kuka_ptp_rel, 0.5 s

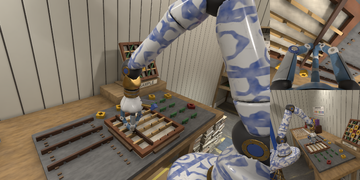R joints -13 20 9 118 -7 43 -73, 429 128 55, 0 -3 -100, -15 99 -3, 2, tips 0 -13 146, 6 5 145, -4 5 146. Torso joints 519. Base. Camera -32 403 452, 78 -48 -39, -51 -86 4

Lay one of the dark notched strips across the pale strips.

PTP_REL {A1 -0.04, A2 0.03, A3 -0.03, A4 0.02, A5 0.00, A6 -0.06, A7 0.02}
GRIP(3.9)
SET_thumb({thumb_x 0.0, thumb_y -24.1, thumb_z 14.1})
SET_index({index_x 25.9, index_y 16.7, index_z 21.0})
SET_middle({middle_x -25.9, middle_y 17.0, middle_z 21.9})
